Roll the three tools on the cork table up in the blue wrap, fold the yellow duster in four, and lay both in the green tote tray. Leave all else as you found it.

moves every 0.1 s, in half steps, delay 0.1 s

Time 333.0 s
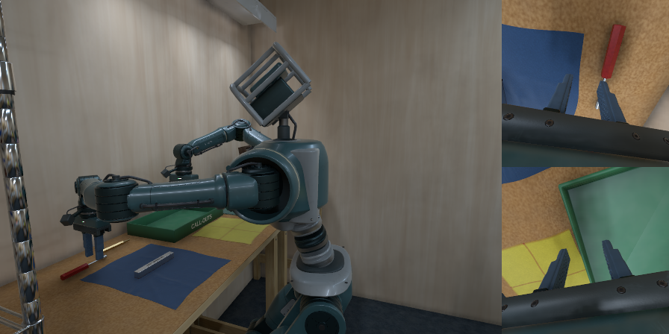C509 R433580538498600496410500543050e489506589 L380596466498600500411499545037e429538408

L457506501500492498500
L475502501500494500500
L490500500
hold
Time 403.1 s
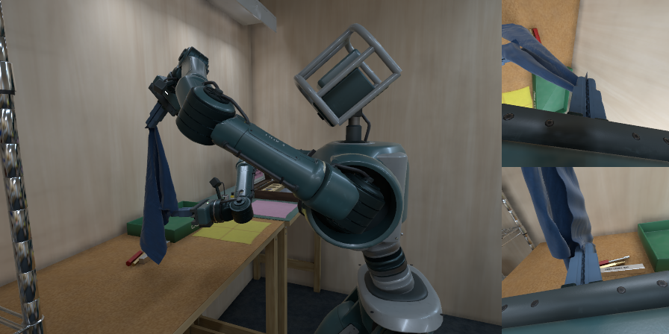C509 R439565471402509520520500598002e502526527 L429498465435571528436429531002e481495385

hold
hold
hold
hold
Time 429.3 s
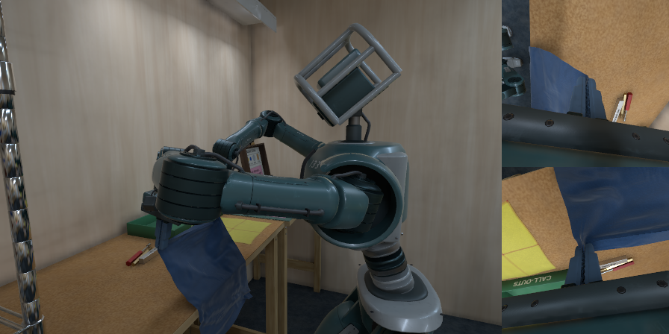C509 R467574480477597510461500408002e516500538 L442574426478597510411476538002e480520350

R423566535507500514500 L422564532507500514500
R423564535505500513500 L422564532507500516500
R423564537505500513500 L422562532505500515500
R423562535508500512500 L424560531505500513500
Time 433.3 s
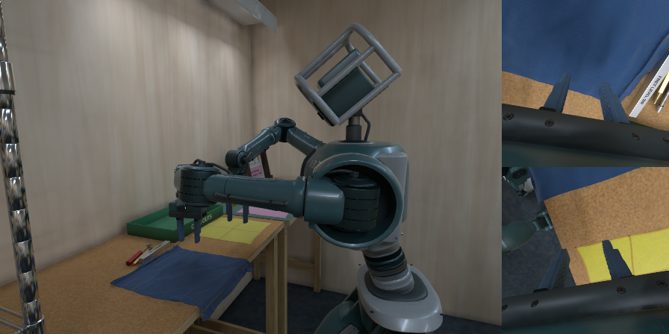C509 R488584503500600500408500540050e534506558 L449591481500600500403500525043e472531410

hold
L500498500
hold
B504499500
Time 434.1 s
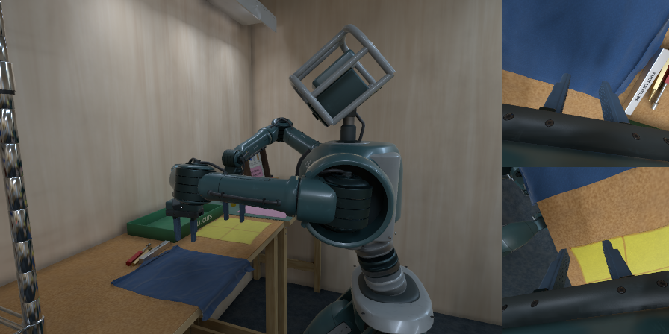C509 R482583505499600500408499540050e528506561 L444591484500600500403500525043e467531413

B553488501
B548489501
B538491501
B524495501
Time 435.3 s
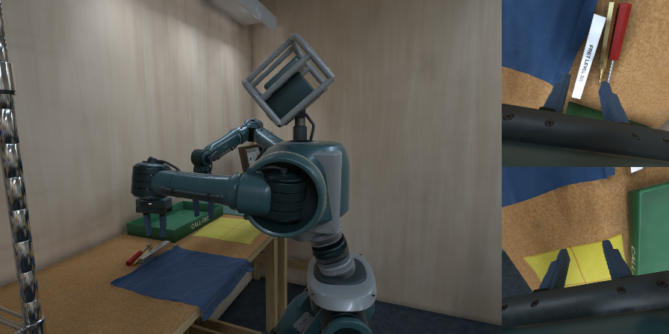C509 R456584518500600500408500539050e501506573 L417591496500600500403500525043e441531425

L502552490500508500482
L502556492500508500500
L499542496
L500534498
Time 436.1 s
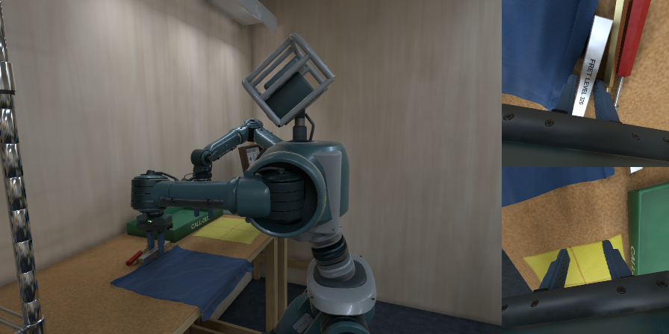C509 R456584518500600500408500539050e501506574 L417606494500600500404500529025e441538424

L500500500500500500491
hold
hold
hold
L500500500500500500491
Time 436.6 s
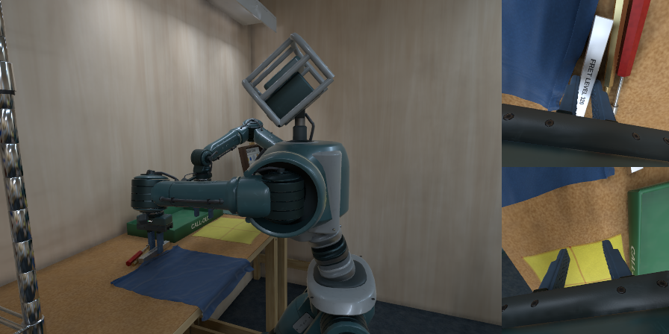C509 R456584518500600500408500539050e501506574 L417606494500600500404500529019e441538424

hold
hold
hold
L505472497
L510446490
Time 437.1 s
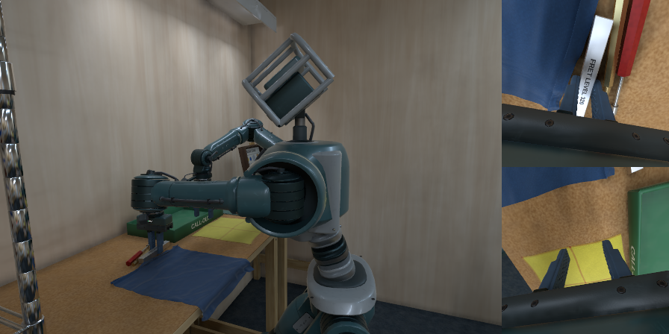C509 R456584518500600500408500539050e501506574 L417606494500600500404500529018e441538424

L524444472500502500500
L545460454500506498500
L563478436500508498500
L578490423500508500500
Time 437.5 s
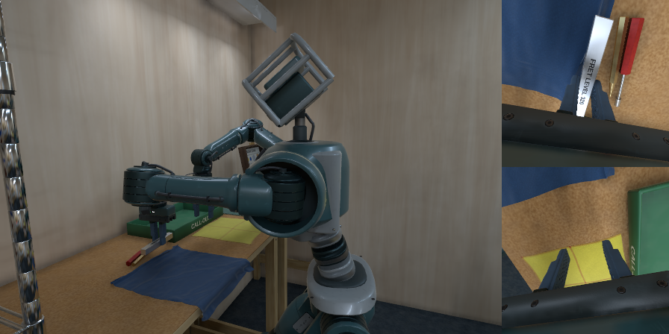C509 R456584518500600500408500539050e501506574 L423596489500600500405500531018e439532416

L586498414498508500500
L584500414498508498500
L576508424498508498500
L562518438498506498500
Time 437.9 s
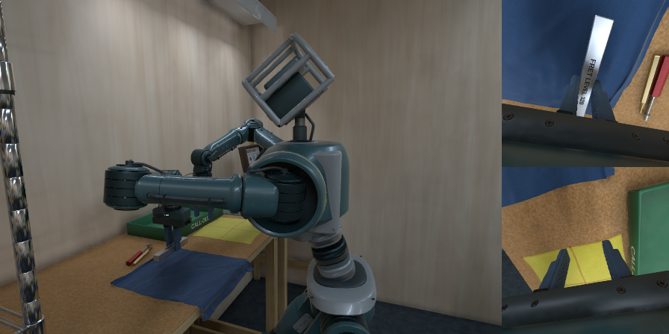C509 R456584518500600500408500539050e501506574 L440594471499600500407499537018e438529397

L539536461
L518550483e500518492
L505544497
L500528500
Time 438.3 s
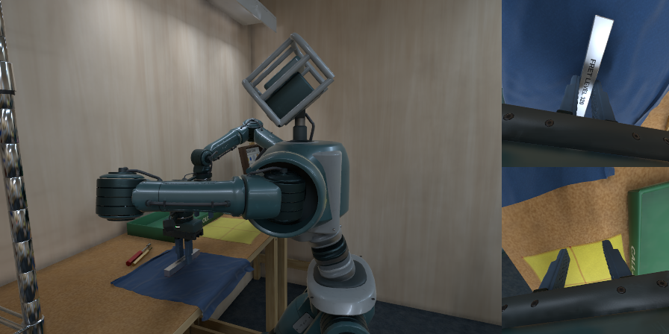C509 R456584518500600500408500539050e501506574 L449601462500600500408500539018e439532389

L500512500
L500504500
hold
hold
L500498500500502500510
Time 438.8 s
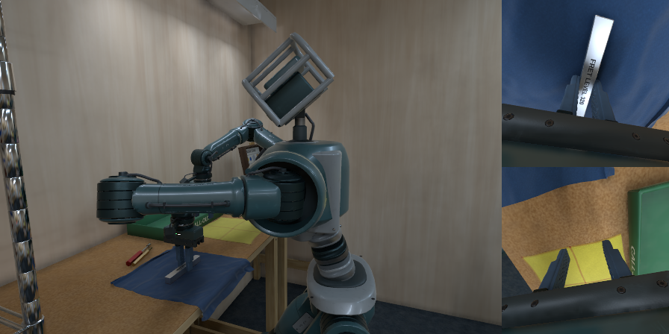C509 R456584518500600500408500539050e501506574 L449605462500600500408500539018e439533390

L500498500500502500508
hold
hold
L500496500500500500503
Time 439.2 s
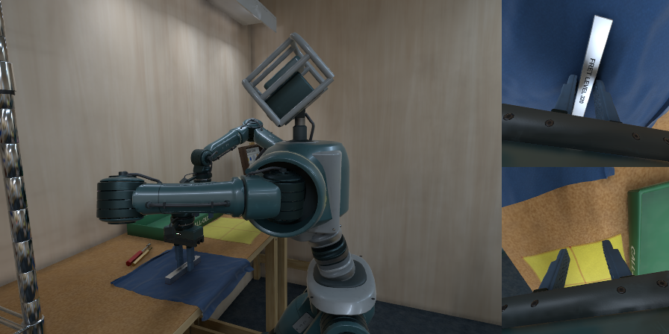C509 R456584518500600500408500539050e501506574 L449605462500600500408500540026e439533390

L498466500
L493436503500498500508
L473432513502496502500
L446448525502492502500
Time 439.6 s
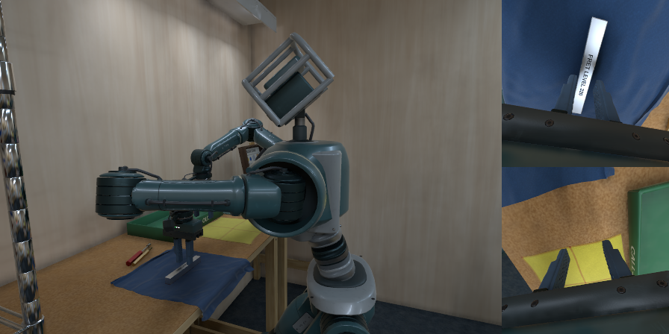C509 R456584518500600500408500539050e501506574 L448598462500600500408500539026e439530389

L418470540502490502500
L402486549501488504500
L398496554501486504500
L402500559503486505503
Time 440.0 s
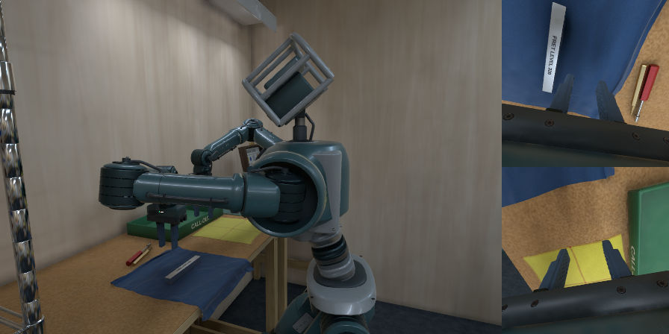C509 R456584518500600500408500539050e501506574 L435590469498600501406498534034e439527395

L416506566503486507500
L433510574501486506500
L450514579501488506500
L464518584501488506500
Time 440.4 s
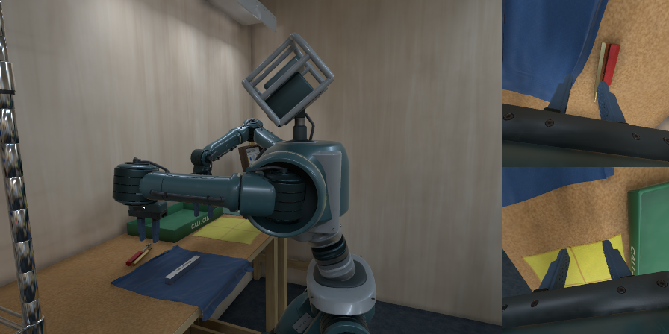C509 R456584518500600500408500539050e501506574 L414591484495600502403495522037e438530411

L471520590501488506500
L477522589501488506503
L483516568501492506500
L490510539501496504500
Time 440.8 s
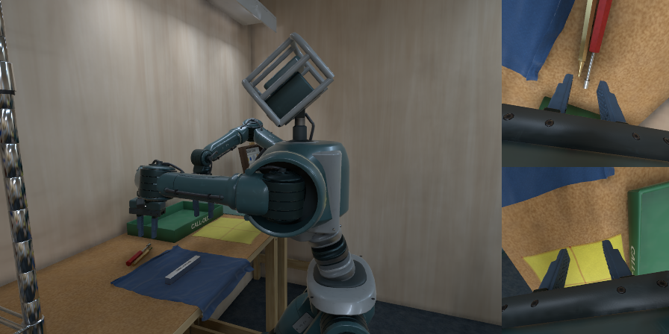C509 R456584518500600500408500539050e501506574 L408594502492600501401492513037e444534434

L494506517
hold
L500502502500500502500
L500500500
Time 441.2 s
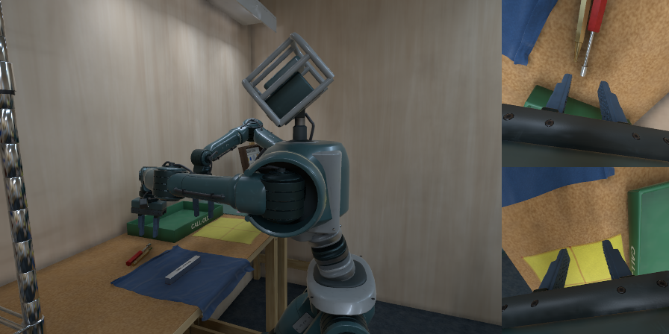C509 R456584518500600500408500539050e501506574 L406596508490600501401490512040e448536441

hold
hold
hold
L499518496500500500483
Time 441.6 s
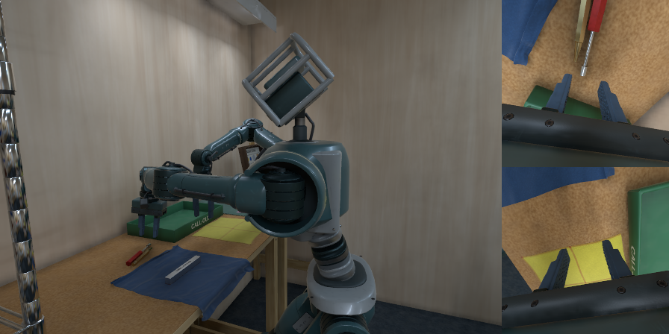C509 R456584518500600500408500539050e501506574 L406596508489599501401489511040e448536441

L497536493500500500482
L497538493
L498530498
L500526500
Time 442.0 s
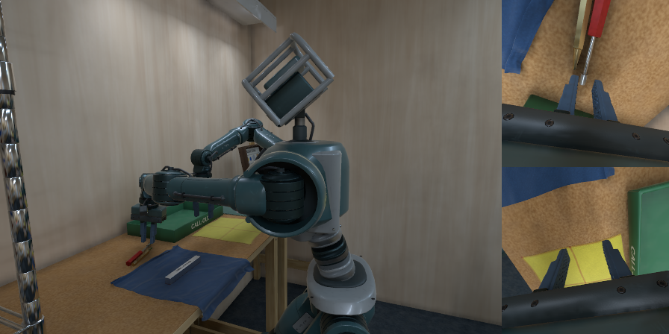C509 R456584518500600500408500539050e501506574 L406602506489599501401489511022e448538440

L500522500
L500512500
L500506500500500500489
hold
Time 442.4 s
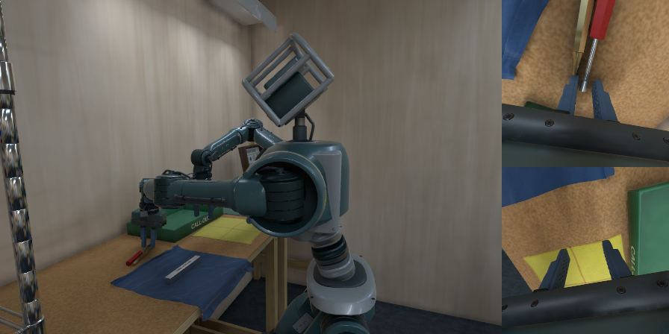C509 R456584518500600500408500539050e501506574 L406606506489599501401489511022e448541441

L502502500500500500480
hold
L502502500
hold
hold
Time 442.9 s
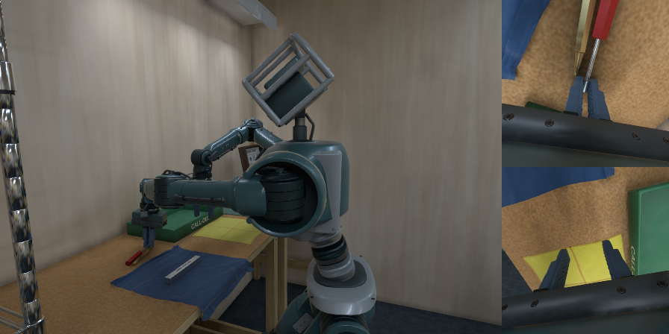C509 R456584518500600500408500539050e501506574 L406606506489599501401489512009e448541441

hold
L498490498
L499478496
L497470495
L497472497
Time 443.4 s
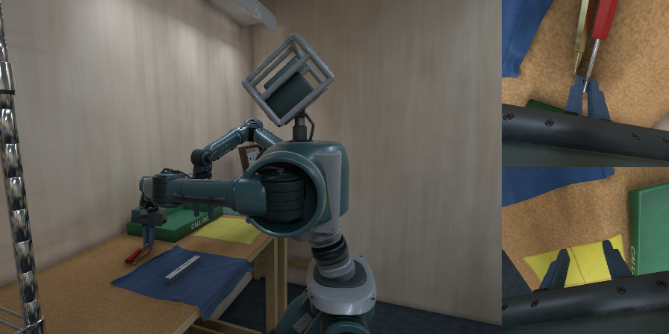C509 R456584518500600500408500539050e501506574 L406603506490599501401489512009e447540440

L497480497
L497488497
L498494500
hold
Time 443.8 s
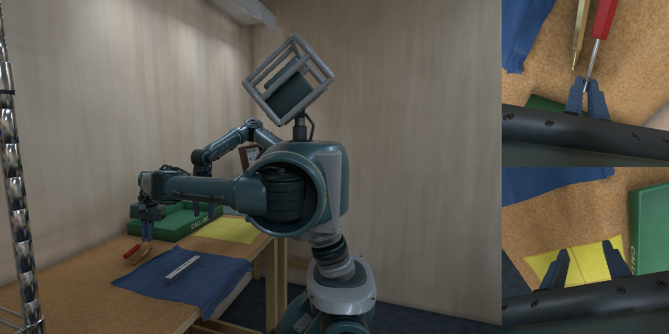C509 R456584518500600500408500539050e501506574 L405599505490599501401489512009e447537439

hold
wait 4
L502500498
hold
hold
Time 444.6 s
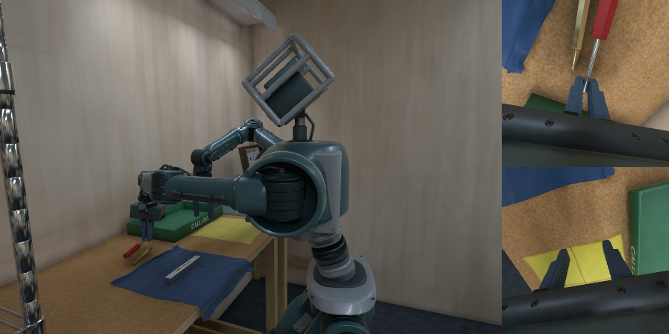C509 R456584518500600500408500539050e501506574 L406599505490599501401490511009e447537439

hold
R498500518 L521490478500506498500
R498500536 L547482453501512496500
R497500544 L562480442503514497500
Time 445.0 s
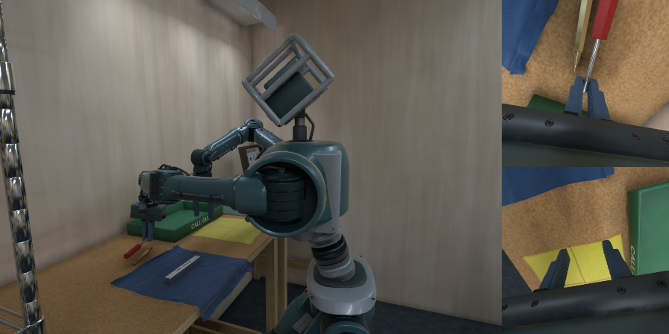C509 R455584519500600500408500539050e502506574 L407599504490599501401490513009e445536435

R497500544 L571484446501514496500e477472415
R496500538 L581490448499516496500e485474427
R498500530 L589496447497518495500
R499502516 L593500448497518495500
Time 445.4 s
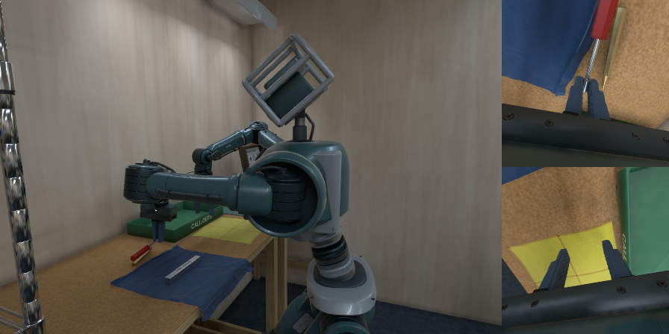C509 R455584528500600500408500539050e508509579 L422595492492600504403491524009e439531417

R501502506 L592502452495518497500
L581508458497516497500
L565520465497512497500
L544538477498508498500
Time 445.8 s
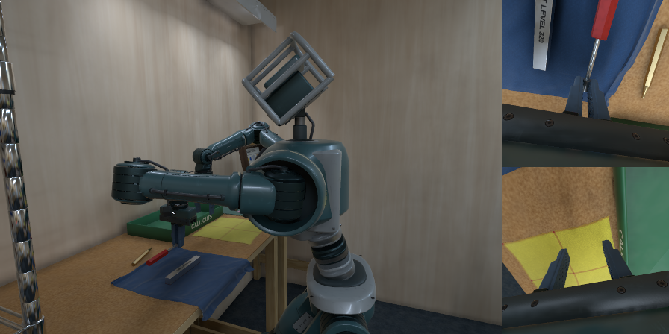C509 R455584530500600500408500539050e509509580 L441596482494600503407493536009e438529407

L525546489
L511538496
L504526499
hold
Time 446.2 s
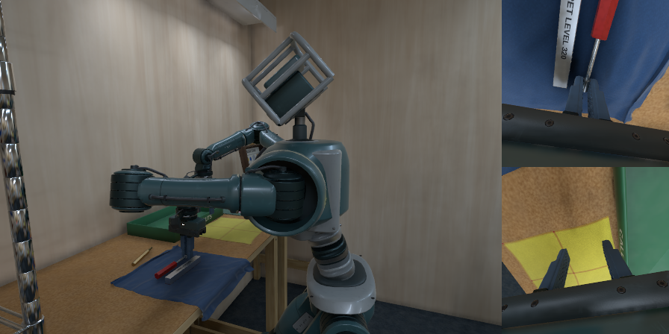C509 R455584530500600500408500539050e509509579 L447604479495600502408495540009e438533405

hold
L500500500
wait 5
R500500498
hold
hold
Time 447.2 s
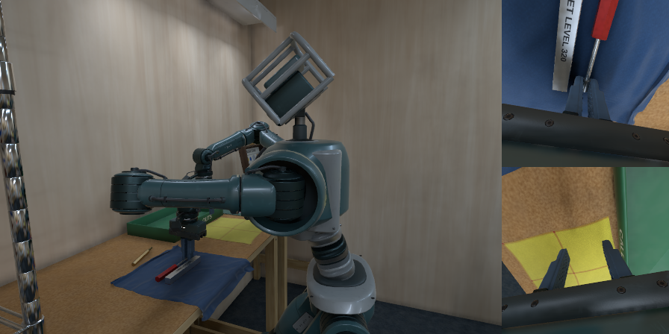C509 R455584530500600500408500539050e509509579 L447606479495600502408495540009e438534406

hold
L500500500500500500510
L500500500500500500507
hold
hold
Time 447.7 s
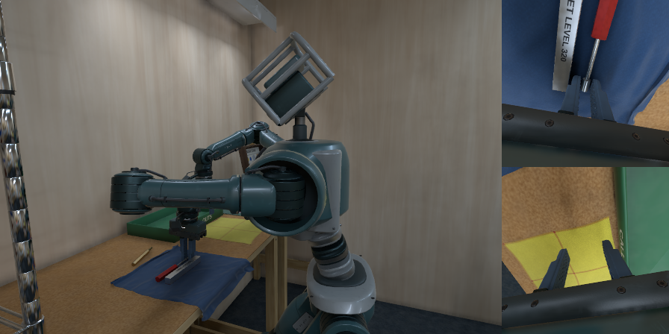C509 R455584530500600500408500539050e508509579 L447606479495600502408494540016e438534406

L500480500500500500505
L498448498
L481432502500496500515
L448440511498488498500
